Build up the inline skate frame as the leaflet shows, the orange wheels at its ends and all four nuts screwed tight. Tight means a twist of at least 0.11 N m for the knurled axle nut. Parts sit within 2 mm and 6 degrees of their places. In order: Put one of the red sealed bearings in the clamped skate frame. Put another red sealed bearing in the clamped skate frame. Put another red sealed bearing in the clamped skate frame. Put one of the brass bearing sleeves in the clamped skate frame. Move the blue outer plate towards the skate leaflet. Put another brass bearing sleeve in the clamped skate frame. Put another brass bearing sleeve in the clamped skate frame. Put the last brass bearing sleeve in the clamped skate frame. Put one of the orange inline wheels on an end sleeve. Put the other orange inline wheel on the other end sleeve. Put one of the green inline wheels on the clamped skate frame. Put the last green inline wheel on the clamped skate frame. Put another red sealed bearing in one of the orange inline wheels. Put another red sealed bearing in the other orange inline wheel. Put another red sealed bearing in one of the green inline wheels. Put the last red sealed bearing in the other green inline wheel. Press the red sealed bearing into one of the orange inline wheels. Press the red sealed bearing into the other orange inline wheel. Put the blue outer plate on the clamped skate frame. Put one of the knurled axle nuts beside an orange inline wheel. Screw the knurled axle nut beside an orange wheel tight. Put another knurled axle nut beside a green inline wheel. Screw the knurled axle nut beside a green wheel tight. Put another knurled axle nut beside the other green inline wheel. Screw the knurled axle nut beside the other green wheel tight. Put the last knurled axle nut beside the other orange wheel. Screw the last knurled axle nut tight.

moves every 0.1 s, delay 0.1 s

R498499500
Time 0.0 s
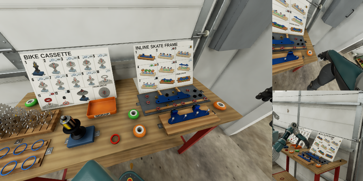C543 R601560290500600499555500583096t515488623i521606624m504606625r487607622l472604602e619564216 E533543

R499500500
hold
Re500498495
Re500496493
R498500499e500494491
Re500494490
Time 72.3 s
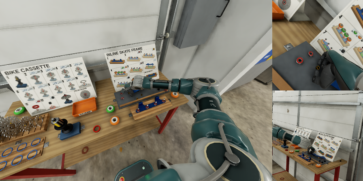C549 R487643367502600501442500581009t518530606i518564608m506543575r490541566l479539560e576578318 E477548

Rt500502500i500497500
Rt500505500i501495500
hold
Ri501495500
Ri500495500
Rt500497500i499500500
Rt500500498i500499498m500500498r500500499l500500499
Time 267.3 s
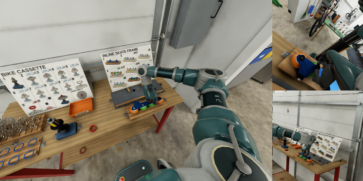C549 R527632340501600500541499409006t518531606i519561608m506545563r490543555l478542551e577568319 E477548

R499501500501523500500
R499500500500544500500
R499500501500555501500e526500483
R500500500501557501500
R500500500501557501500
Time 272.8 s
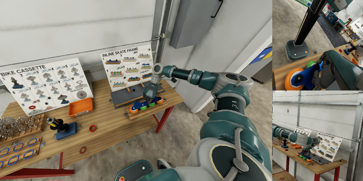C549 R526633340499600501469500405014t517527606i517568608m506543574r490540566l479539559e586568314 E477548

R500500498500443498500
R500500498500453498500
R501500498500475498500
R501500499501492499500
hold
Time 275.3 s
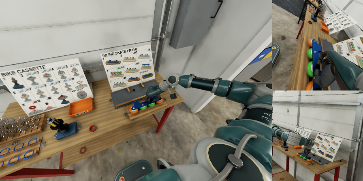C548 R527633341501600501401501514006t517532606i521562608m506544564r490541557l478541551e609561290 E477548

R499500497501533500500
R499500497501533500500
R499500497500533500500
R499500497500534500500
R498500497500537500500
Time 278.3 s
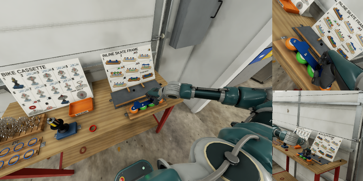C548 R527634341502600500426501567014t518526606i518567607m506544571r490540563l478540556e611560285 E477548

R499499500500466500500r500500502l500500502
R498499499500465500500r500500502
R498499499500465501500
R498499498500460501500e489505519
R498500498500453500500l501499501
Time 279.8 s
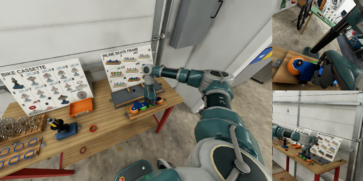C549 R526634340499600500528500404014t518526606i518567607m506544574r490540566l479539560e578568319 E477548

R501500499501492499500
hold
hold
R499499499500501500500t500505500i500495500
R499499499500502500500
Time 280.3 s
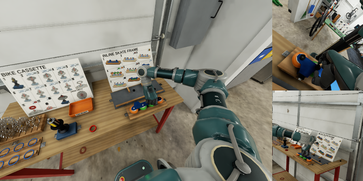C549 R527634340500600500541500409014t518526606i518567607m506544574r490540566l479539560e577568319 E477548

R500500499500503500500i500495500
R500500498t500502500i500501500
R499500499500502500500t500498500i500499500
R499500499500506499500t500502498i501495498m500500499r500500499l500501499
R499500499501524500500t501507496i502490496m500500497r500500497l500500497e509499495
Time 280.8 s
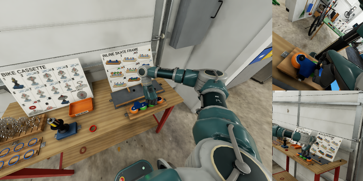C549 R527634340500600500537500407008t518530606i518564608m506544574r490540566l479539560e578569319 E477548

R500499499501544500500t501510495i502488494
R500499500500554501500m500500497r500500497l501500497
R500499500500556501500t501511495i502488494m500500497r500500497e531497478
R500499500501556500500m500500497r500500497l501501498
R500499500500557500500m500500497r500500497l500500498
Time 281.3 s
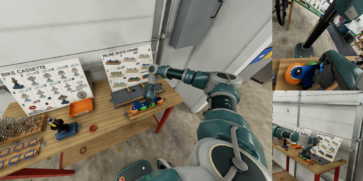C549 R526634340501600500457501410006t517532606i518562607m507544569r490540562l479539556e591567309 E477548

R500499500500557501500m500500497r500500497l500500498
R501499499501556501500
R501499499501555500500m500500497r500501497l500501498
R500499499501554500500
R500500499501547501500
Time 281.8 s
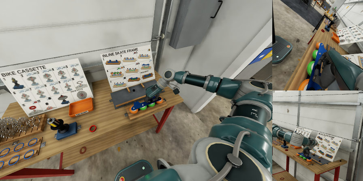C548 R527634341502600500401502488006t518532606i518562608m507544565r490541558l479540552e607563292 E477548

R500500498501539501500m500501498r500501499l500501499
R500500498501535500500
R500500498500534500500
R499499498500533500500r499502499l500501500
R499499498500533500500
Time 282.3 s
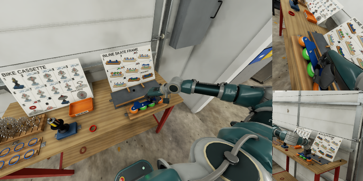C548 R528634341502600501416501554006t518532606i518562608m507545562r490542556l478541551e611560285 E477548

R499500498500534500500
R499500498500537500500
R499499498501539500500
R499499498501543500500e487509522
R499499498500550500500
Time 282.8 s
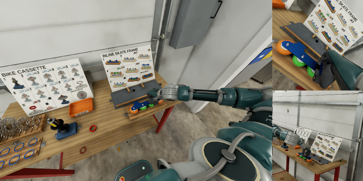C548 R528634341502600501459500591006t517532606i518562608m507545562r490543556l478542551e610562288 E477548

R499499498500555500500
R498499499500556500500
R498499499500556499500
R498499499500557499500e457520536
R498499499500547499500
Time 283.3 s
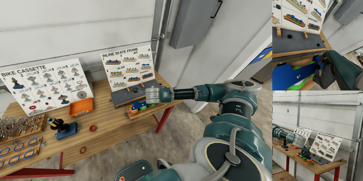C548 R528634340500600501551499586006t517532606i518562608m507545562r490543556l478542551e594571306 E477548

R499499499500525499500
hold
R499499499499501499500
hold
hold
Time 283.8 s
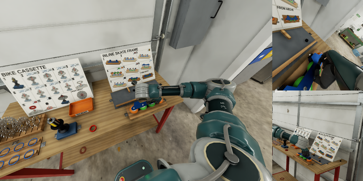C548 R528634340501600501582498557006t516532606i518562608m507545562r490543556l478542551e586575313 E477548

R499499500499499500500t502506498i502493497
R499499500499494500500t500501500i500499500
R500499500499476500500t500499500i500501500
R500500500499456499500t500498500i499502500
R501499499500445499500t500497499i500502499
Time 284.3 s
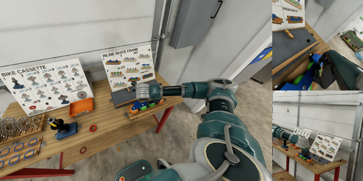C548 R528634340501600500573499568007t516531606i518563608m507545562r490543556l478542551e588574311 E477548

R501499499500443499500t500497500i500503500
R501499499500443500500t500496500i500503500
R499500499500444500500t499497500
R499499499500450500500t500499500m500499504r500498504l501498502
R499499499500456500500m500499506r500499503l500499503
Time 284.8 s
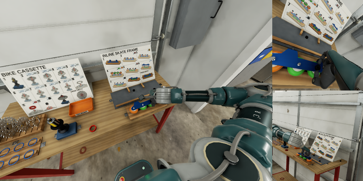C548 R527634341502600500483500598014t516526606i518567608m507545562r490543556l478542551e607564292 E477548

R500499500500460500500t501501500m500500506r500498506l501498505
R500500500500463501500m500500506r500499505l500499504
R499499500499465501500m500500506r500500504
R499499500500467501500r500500502l500500502
R498499500500467500500r500500502
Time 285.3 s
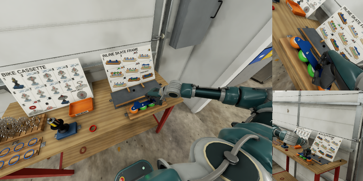C548 R527634341502600501422501563013t517527606i518567608m507544572r490541563l478540557e611560285 E477548

R498499500500465500500l501500502
R498499499500464500500r500500502
R498499499500460500500e489504520
R498500498499453500500
R498498499500447500500
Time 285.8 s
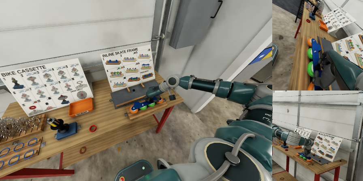C548 R527634341501600501400501495013t517527606i518567608m507544574r490541566l479540559e605562294 E477548

R498500497499444500500l500499500
R498499498499444500500
R499500498500443499500e464507535
R499500497500443499500
R500499497500443499500
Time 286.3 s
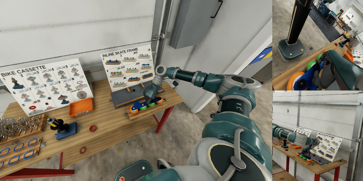C549 R526634341499600501442500419013t517527606i518567608m507544574r490541566l478539559e593567308 E477548

R500500497500443498500
R500500498500443498500e469501520
R500500498500453498500
R500499499501475499500
hold
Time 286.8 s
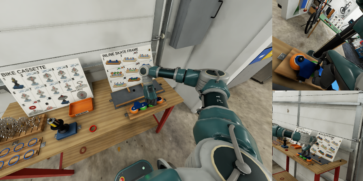C549 R527634340500600499539500408013t517527606i518567608m507544574r490541566l478539559e578568319 E477548

R501500499
R500500499500500499500
hold
hold
R499500498500501500500t500505500i500495500
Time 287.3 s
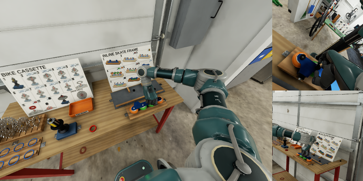C549 R527634340500600500541500409013t517527606i518567608m507544574r490541566l478539559e577568319 E477548

R500500498500502500500
R500499499500502500500t501504500i501495500
R500499499501502500500t500501500i500500499
R499499499501503500500t501501498i501495497r500500499
R499500499500506500500t501506496i502491495m500500497r500500497l501501498
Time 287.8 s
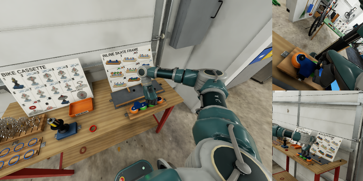C549 R527634340500600500538500408008t517531607i518563608m507544574r490541566l478539559e577568319 E477548

R500500499500524500500t501510495i502488494l501501497
R500499500500544500500m500500497r500500497e519498489
R500499500500554500500t501511496i502488495m500500497r500500497l501500498
R500499500501556500500m500500497l501500498
R500499500501556501500m500500497r500500497l500500498
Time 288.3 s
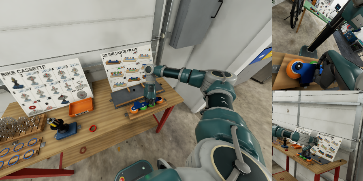C549 R527634340501600500476500403006t517532606i518562608m507544569r490541562l479540556e588567312 E477548

R500500500500557501500i502487494m500500497l500500498e536492469
R500500499500557501500m500500497r500501497l500500498
R500500499501556500500
R501500499501555500500m500500497r500501497l500501498
R501500499501554501500
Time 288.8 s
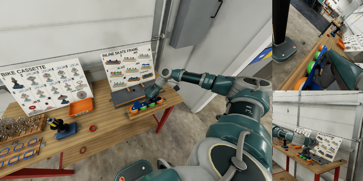C548 R527634341502600501405502469006t517532606i519561608m507544565r490541558l479540553e604563296 E477548

R501500498501547501500
R500500498501539500500t502511494m500501499r500501499l500501499
R500500498500535500500
R500500498500534500500
R499500498501533500500
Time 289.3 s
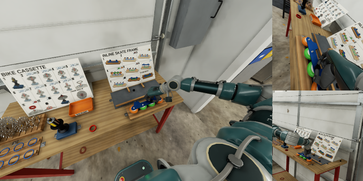C548 R527634341502600501408501538006t517532606i519561608m507545562r490542556l478541551e610560287 E477548

R499500497501533500500
R499500497500534500500
R499500498500537500500
R499500498500539500500
R499500498501543500500e487508522
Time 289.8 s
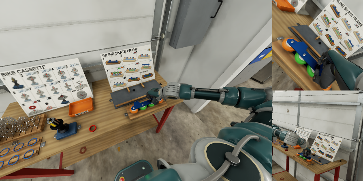C548 R528634341502600500447501585006t517532606i519561608m507545562r490542556l478541551e611560286 E477548

R498500498501549500500
R498500498500554500500
R498500498500556500500
R498500498500557499500e458520542
R498500499500557499500
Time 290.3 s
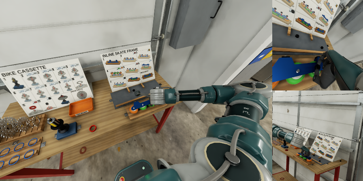C548 R528634340500600501542499591006t517532606i519562608m507545562r490542556l478542551e594571306 E477548

R498500499499546499500
R498500499499525499500
hold
hold
Rt503509496i502490494
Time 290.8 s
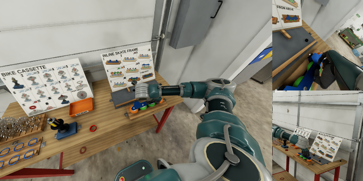C548 R528634340501600501582498557006t516532606i519562608m507545562r490542556l478542551e586575313 E477548

R499500500499494500500t501503498i500496498
R499500500499475500500t500499500i499500500
R499500501499456499500i500501500e532483478
R500499500500445499500t499498500i500502500
R501499499500443500500t499497501i500503500
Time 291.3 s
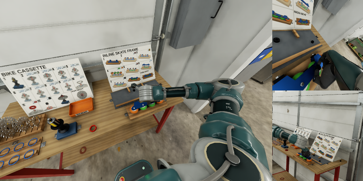C548 R528634340502600500551499586008t517531606i518563609m507545562r490542556l478541551e596569305 E477548

R501500498500443500500t499495500i499505500m500500501r500500501l500500501
R500499499500444500500t500495500m500499505r500500503l500499504
R499499499500450500500t501498499m500499506r500499504l501497504
R499499500500456500500t501501500i500500499m500500506r500498507l500499504
R499499500500460501500m500500506l500500503
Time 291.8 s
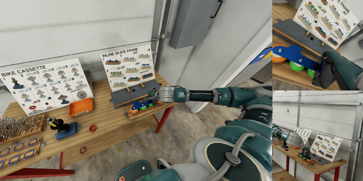C548 R527634341502600500466500594016t516525606i517568609m507544567r490542559l478540554e609562289 E477548

R499499500500463501500m500500505r500500503l500500503
R499499500500466501500r500500502
R498499500500468501500m499500502r500500502l501500502
R498499500500467500500
R498499499500466500500m500500501
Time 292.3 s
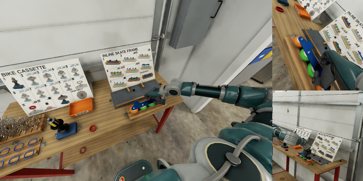C548 R527634341501600501413501549014t517527606i518567608m506544574r490540565l479539558e611560286 E477548

R498499499500465500500l500499501
R498499498500461500500
R498499498499454500500e483507526
R498500498499448500500
R498499499500444500500e471508536
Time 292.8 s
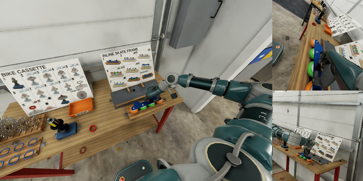C548 R527634341501600501401501488014t517527606i518567608m506544574r490540566l478539560e606563294 E477548

R498500498500443500500
R499499498500443499500
R499500497500443499500
R500499497500443499500e465503528
R500499498500443498500
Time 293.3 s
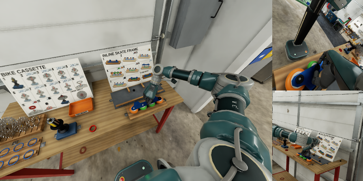C549 R526634340499600501458500409014t517527606i518567608m506544574r490540566l478539560e590567311 E477548

R500499498500443498500
R500500498500451498500e477499514
R501500499501472498500
R501500499
hold
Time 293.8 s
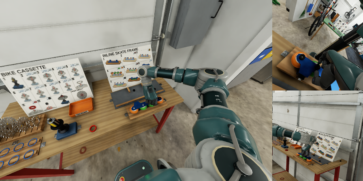C549 R527634340500600500541500409014t517527606i518567608m506544574r490540566l478539560e577567319 E477548

hold
R499500499500501500500t500504500i500496500
R499499499500502500500t500505500i500495500
R499499499500503500500i500495500
R500499499500503500500
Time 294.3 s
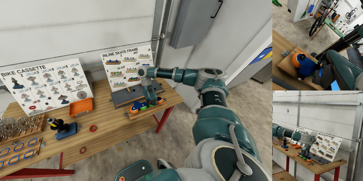C549 R527634340500600500540500408009t517530607i518564608m506544574r490540566l478539560e577567319 E477548

R500500499500502500500t500499500i500499500
R500500499500506500500t501501498i501495498m500500499r500500499l501501499
R499500499500524500500t502507496i502491495m500500497r500500497l501500497
R499499500501544500500t501511495i502488494l501500497
R500499500501554500500t501510496m500500497r500500497l501500497e528497482
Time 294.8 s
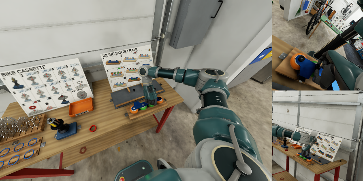C548 R527634340500600500524500403007t517531605i518562607m506544573r490540565l479539558e579568318 E477548

R500499500500556500500t501511496i502488495m500500497r500500497l501500497
R500499500500557501500i502488494m500500497
R500499500501557501500t502511495m500500497r500500497l500500498
R500500499501556500500m500500497l500500498
R500500499501556500500m500500497r500501497l500501498
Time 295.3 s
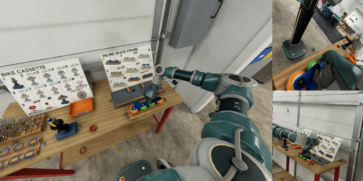C549 R527634341501600501432501427006t517532606i518562608m507544568r491540560l479539554e595566306 E477548

R501500499501556501500
R501500499501554501500m500500497r499501498l500501499
R500500498500547501500
R500500498500539501500
R500500498501535500500m500501499r500501499l500501499
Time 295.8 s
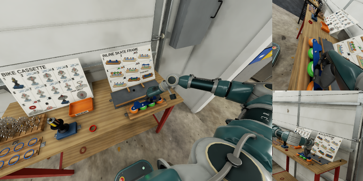C548 R527634341501600501401501514006t518532606i518562608m507544564r490541557l479540552e609561290 E477548

R500500498501534500500
R499500498501533500500
R499500498500533500500
R499500498500534500500
R499500498500537500500
